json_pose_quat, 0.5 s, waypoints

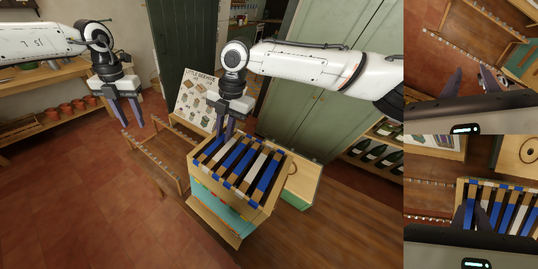R 489 -76 310, 0 0 -100, -64 -77 0, 23. L 536 250 337, 0 0 -100, -3 -100 0, 50. Base. Camera 152 0 649, 72 0 -69, 0 -100 0
{"right": {"position": [0.489, -0.076, 0.310], "rotation": [0.002, -0.940, 0.343, 0.001], "gripper": 0.023}, "left": {"position": [0.536, 0.250, 0.337], "rotation": [0.000, -1.000, 0.016, -0.001], "gripper": 0.050}, "base": [0.000, 0.000, 0.000]}

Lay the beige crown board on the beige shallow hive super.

{"right": {"position": [0.489, -0.091, 0.345], "rotation": [0.002, -0.939, 0.343, -0.001]}, "left": {"position": [0.580, 0.250, 0.309]}}
